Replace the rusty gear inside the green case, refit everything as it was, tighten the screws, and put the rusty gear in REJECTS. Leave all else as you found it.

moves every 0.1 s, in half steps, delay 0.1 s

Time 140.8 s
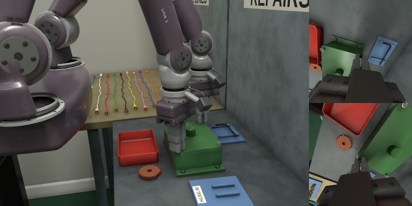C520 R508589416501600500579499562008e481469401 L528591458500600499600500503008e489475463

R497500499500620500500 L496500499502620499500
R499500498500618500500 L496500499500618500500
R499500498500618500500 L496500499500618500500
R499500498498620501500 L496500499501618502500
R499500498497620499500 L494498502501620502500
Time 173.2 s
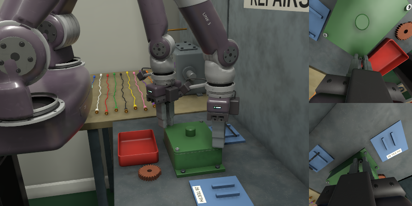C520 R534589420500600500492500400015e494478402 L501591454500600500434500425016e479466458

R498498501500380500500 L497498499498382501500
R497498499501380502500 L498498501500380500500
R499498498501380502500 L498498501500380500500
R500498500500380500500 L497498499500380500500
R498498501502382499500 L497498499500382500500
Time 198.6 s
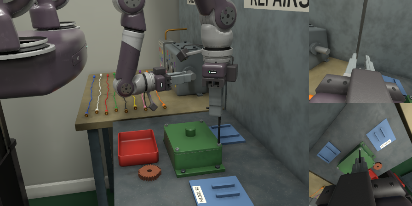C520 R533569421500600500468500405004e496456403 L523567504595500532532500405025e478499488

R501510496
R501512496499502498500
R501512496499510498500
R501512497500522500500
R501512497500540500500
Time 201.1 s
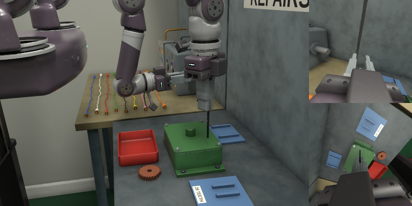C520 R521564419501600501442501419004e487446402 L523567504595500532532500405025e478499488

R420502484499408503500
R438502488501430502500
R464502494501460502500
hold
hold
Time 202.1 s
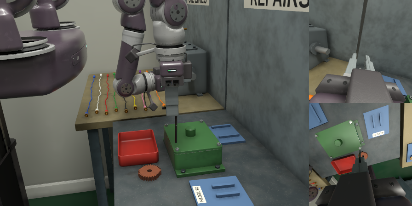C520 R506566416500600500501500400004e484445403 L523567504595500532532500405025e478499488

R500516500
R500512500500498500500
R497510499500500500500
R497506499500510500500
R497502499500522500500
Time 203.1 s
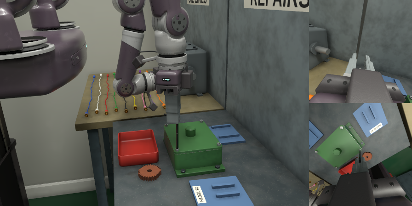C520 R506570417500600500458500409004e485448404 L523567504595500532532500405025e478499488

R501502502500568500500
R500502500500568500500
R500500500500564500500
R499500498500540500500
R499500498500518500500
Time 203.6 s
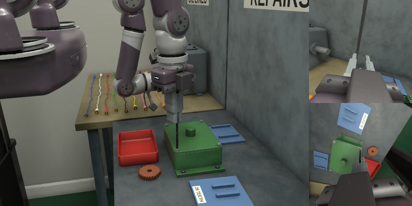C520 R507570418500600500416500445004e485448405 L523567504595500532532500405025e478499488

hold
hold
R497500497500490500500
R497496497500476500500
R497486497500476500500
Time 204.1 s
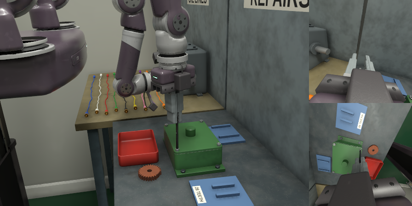C520 R507570418501600500418501442004e485448405 L523567504595500532532500405025e478499488

R497474499500480500500
R496470506498482501500
R493474517499478503500
R493484541501458502500
R490492563502434499500
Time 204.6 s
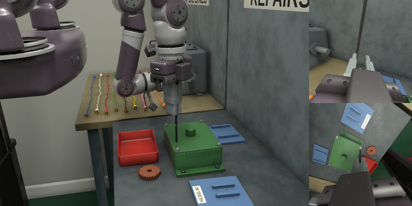C520 R506564421500600500433500426004e482443406 L523567504595500532532500405025e478499488

R486498579500418500500
R483498591500408500500
R482500593503404501500
R483500589503406501500
R486500573503422501500
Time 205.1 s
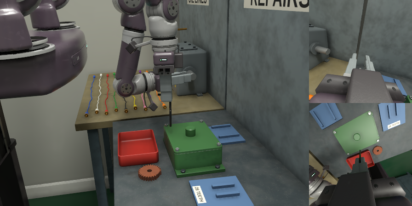C520 R502564444500600499508499400004e477447419 L523567504595500532532500405025e478499488

R491502552503444501500
R495502527503470501500
hold
R497498497500500500500
hold
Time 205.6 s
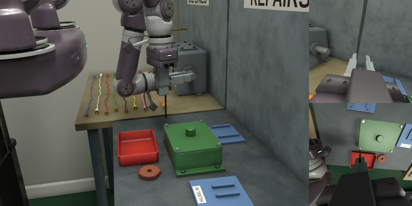C520 R501564453500600500542500409004e476449423 L523567504595500532532500405025e478499488

hold
R499510498500502500500
R499522498500504500500
R499520498
R497514499
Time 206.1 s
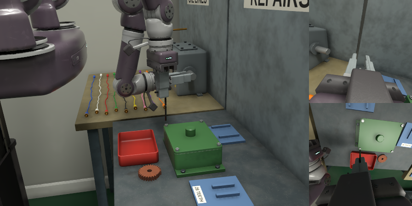C520 R500567453500600500540500408004e477452424 L523567504595500532532500405025e478499488

R497512499
R497510497502504499500
R497506497500510500500
R497502499500520500500
R498500501500540500500
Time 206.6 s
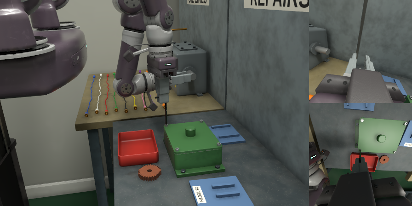C520 R500570453500600500535500406004e477453425 L523567504595500532532500405025e478499488

R498500501500556500500
R498500501500564500500
R498500501500564500500
R499500503500566500500
R499500503500566500500
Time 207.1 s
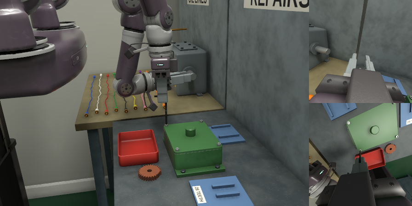C520 R500570454500600500484500401004e477454426 L523567504595500532532500405025e478499488

R501500502500566500500
R500500500500564500500
R500500500500542500500
R499500498500518500500
hold
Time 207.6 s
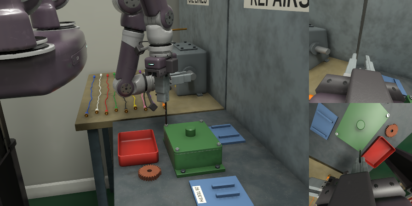C520 R501570455500600500442500419004e477454426 L523567504595500532532500405025e478499488

hold
R499500496500490500500
R497496497500478500500
R497486497500478500500
R499474498500482500500
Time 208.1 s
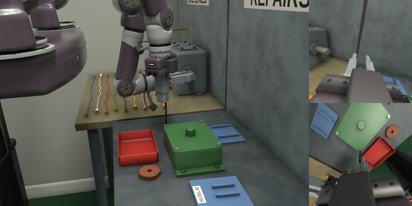C520 R500570455500600500450500413004e477453426 L523567504595500532532500405025e478499488

R508470497500482500500
R521472499500478500500
R545482501500460500500
R569492503500440500500
R584498504500426500500
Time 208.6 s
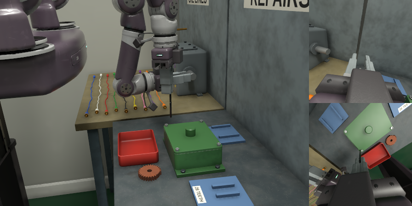C520 R508564456500600500476500403004e481452423 L523567504595500532532500405025e478499488

R587500505500424500500
R572500504500436500500
R549502502500454500500
R525500500501474497500
R508498499
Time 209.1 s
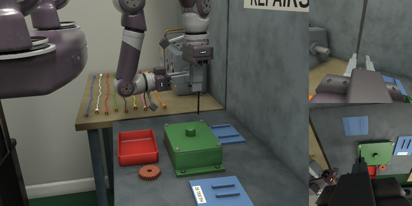C520 R527564457499600500531500405004e489459423 L523567504595500532532500405025e478499488

hold
hold
R497510497500498500500
R499522496500494500500
R499522496500494500500
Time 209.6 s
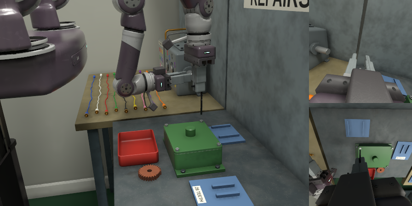C520 R527566457500600500534500406004e490461423 L523567504595500532532500405025e478499488

R499514496
R497512497
R497510499500502500500
R497506499500510500500
R497504499500520500500 L499498498
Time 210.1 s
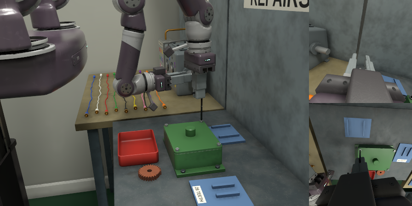C520 R527569457500600500534500406004e490464424 L523567504595500532532500405025e478499488

R498502501500538500500
R496500501500554500500
R496500501500564500500
R499500503500566500500
R499500503500566500500
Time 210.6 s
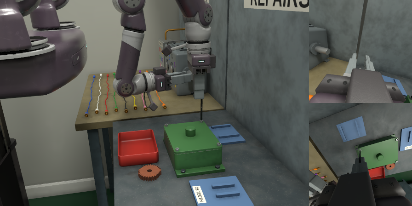C520 R527570458500600500492500400004e490464425 L523567504595500532532500405025e478499488

R499500503500566500500
R501500502500566500500
R501500502500564500500
R500500500500542500500
hold
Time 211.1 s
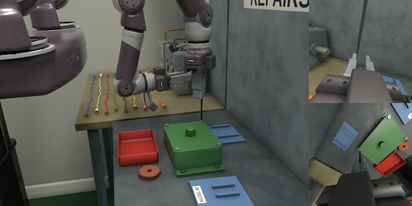C520 R527570459500600500440500420004e490465425 L523567504595500532532500405025e478499488

hold
R497498497500490500500
R497496497500478500500
R497486497501482502500
R499474496500500500500 L497496492
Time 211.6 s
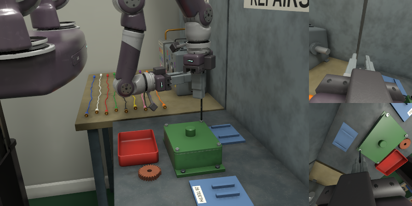C520 R527570459500600500446500416004e490464425 L523567504595500532532500405025e478499488

R499456496502536499500 L499494466500508500500
R497442497502570499500 L501492438500518500500
R499440492500586500500 L502490416500524500500
R504448486500592500500 L502488404500526500500
R509462467500592500500 L502486397499528498500
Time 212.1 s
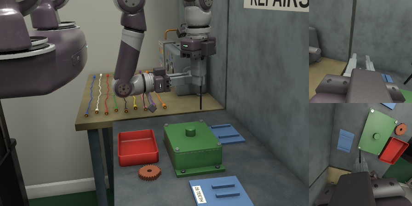C520 R527557458500600501412501453004e488454421 L524565490598501519519500402025e479497479

R514474450500590500500 L504488397499530498500
R515486448500580500500 L502488397500530500500
R513494453500564500500 L502486397500530500500
R506498470500536500500 L500486398500530500500
L499488401500530500500
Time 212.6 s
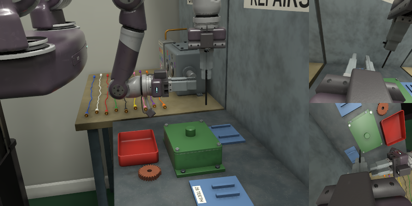C520 R531553447500600501403500522004e489450415 L525562463600501493493499400025e480494465

R497498499 L500490411502526499500
L499490426502522499500
L499492456
L498496484500506500500
hold
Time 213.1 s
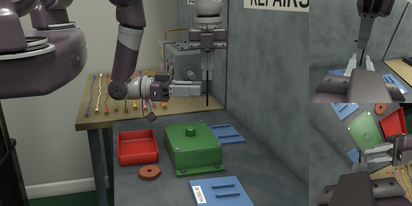C520 R532552446500600501403500524004e489450415 L526560446597501476476500403025e479492457

hold
L509498495499500498500
L521498488
L525498487
L523498488498500501500
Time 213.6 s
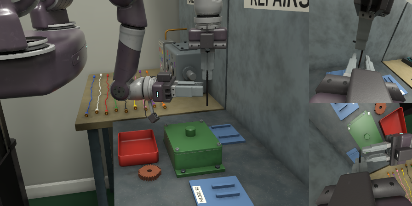C520 R531552446500600501403500524004e489450415 L529560444597500475475500403025e480492456

L513498493
hold
R497498499
L497498499500500500474
L499498498
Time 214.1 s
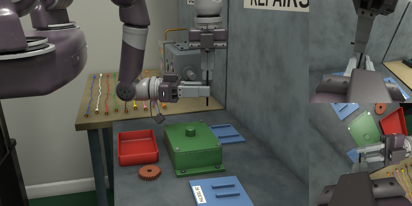C520 R531552446500600501403500524004e489450415 L531560443597500475475499403014e480492456

hold
R497498499500502500500
hold
hold
R497498499500500500526
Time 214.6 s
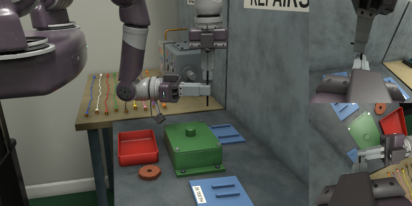C520 R532552446500600500403500524004e489450415 L532560443597500475475499403004e480492456

hold
hold
hold
R498494501
R497474499
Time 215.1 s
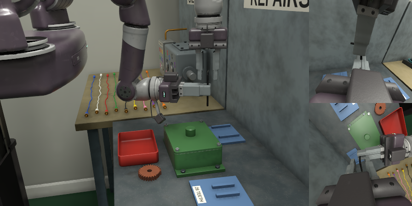C520 R532552446500600500403500524030e489450415 L532560443597500475475499403004e480492456

R497452497
R492448490
R490456482500496500500 L500500500499500504500
R490476482500476500500 L514506510492496526500
R493492486500454500500 L528510520486490550500
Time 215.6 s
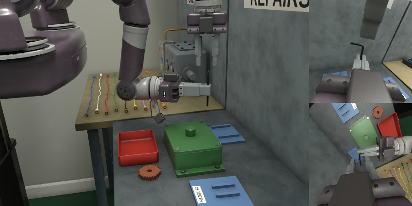C520 R530542444500600501401500517030e485442411 L533561444597507476476495403004e481489457

R491500486498442501500 L533512527482486562500
R490502484498438501500 L531514527480482564500
R488504479500438500500 L529514528480478564500
R487506475500440500500 L526512527482474564500
R484506474500438500500 L525510527482470564500
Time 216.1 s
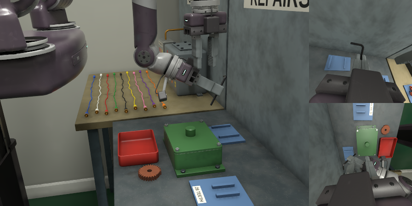C520 R528543439500600500408501461030e484440409 L542566452582556486505470405004e483464461

R497498499500500500500 L497498499500500500500
hold
hold
hold
hold
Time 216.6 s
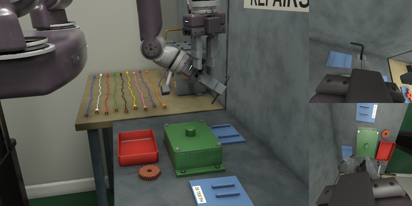C520 R528543439500600500408500461030e484440409 L542565452582556486505469405004e483464461

R498500494
R493500475
R485502452
R469512437
R454526431500496500500 L500498500499498504500
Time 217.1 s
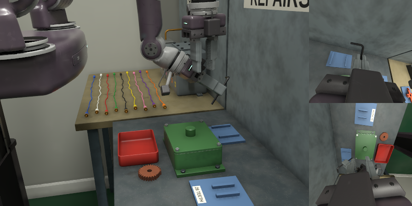C520 R525544430500600500408501461030e483438404 L542566452582556486505469405004e483464461

R443542446500488500500 L510504509493488524500
R435554461498482501500 L517508519487476547500
R432560471498480501500 L522510526485468560500
R434558475501482502500 L519508525487468560500
R451542481501488502500 L510506518490476544500
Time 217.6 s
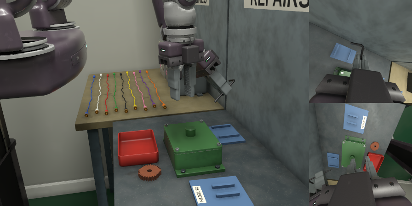C520 R509559419500600500415500448030e481440402 L547568457556583494537468413004e486457463

R468524488500494500500 L503504509495484527500
R476516492500496500500e500504500 L500504506498488520500e522498501
R478516491500496500500 L502502506498488518500
R480516490500494500500 L502504506498488518500
R478516493500494500500 L501506502497490516500
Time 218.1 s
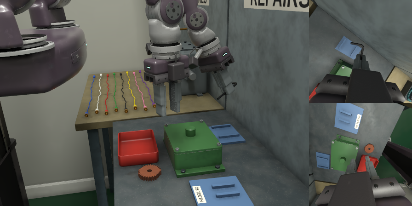C520 R502565416500600500418500443030e481442403 L549570459537593496555475420004e491456464

R476518492500494500500 L501508508498484518500
R468526488500494500500 L508522516494464525500
R465530485500492500500 L512540523491446533500
R478518491 L514552521492438532500
R490506497 L507556514493434528500
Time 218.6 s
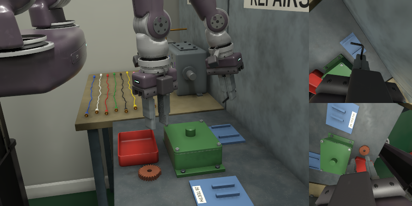C520 R496571413500600500421500439030e482446404 L551578463514599500585488448004e499468466

L501558508495430521500
L499556504496430512500
L496556501498432507500
L496554499500438506500
L497552499499464503500
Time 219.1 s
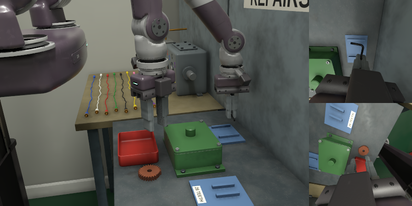C520 R495571413500600500421500439030e482446405 L551594465500600500600500509004e503487466

L499542498500488500500e523526498
L497522499e518506498
L494508500
hold
hold
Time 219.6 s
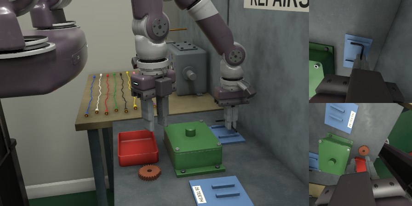C520 R495572413500600500421500439030e482446404 L552601464499600500599501515004e506490466

hold
hold
L500504500499502498500
L500510500
L498514501
L498512501
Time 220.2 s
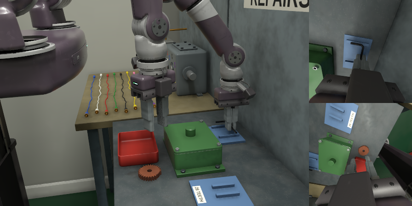C520 R495572413500600500421500439030e482446404 L552602465500600500599500514004e506492467

L497506499
hold
hold
hold
L498498501500500500517
hold
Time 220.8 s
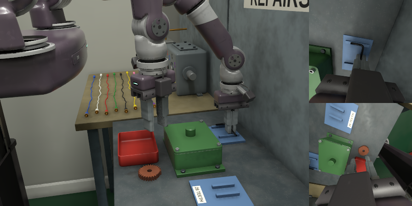C520 R495572413500600500421500439030e482446404 L552604464500600500599500514004e506494466

hold
hold
R496500499500500500540 L497494499
R488516502500500500540 L497474499
R480534503500500500535 L497450499
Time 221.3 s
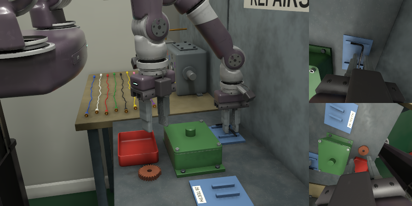C520 R495573413500600500421500439069e482448405 L552602465500600500599500514021e506491466

R472556506 L498426501
R472572506 L494410502
R480584503 L484406508
R491582499 L468412518
R495568498 L445432530
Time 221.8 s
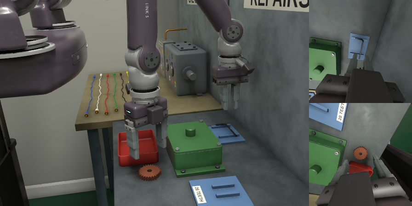C520 R490593414499600499421499439074e487466412 L549580466501600500599499514021e503469468

R497550499 L427452541
R498526501e457532469 L417468547e486462515
L416478549e473448533
L411478549
L413478548
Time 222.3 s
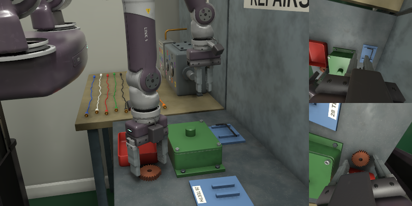C520 R490600414500600500421500439074e482473409 L528571478501600500599499514021e495451476

L414484550
L419482548
L427484541
L443488531
L467492516
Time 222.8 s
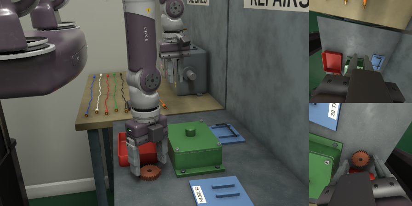C520 R490600414500600500421500439074e482473409 L508567489501600499599499514021e487442484

hold
R499500498
hold
R499500498
R499508498
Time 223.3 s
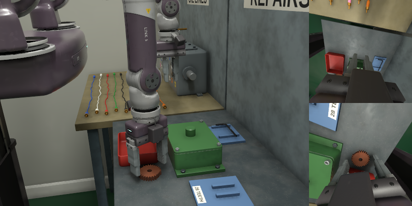C520 R490600414500600500421500439074e483474409 L507566490500600500599500514021e486442485

R499518498
R499520498e511520507
R499516498e513516508
R500508500e508508506
Re506504504
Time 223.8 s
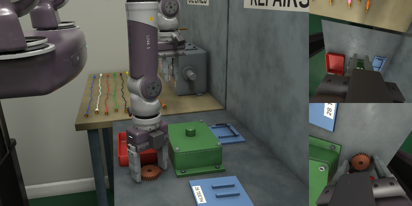C520 R490604414500600500421500439074e485478410 L507566490500600500599500514021e486442485

R497500499
hold
hold
R500498500501500497460
R497498499502500499460
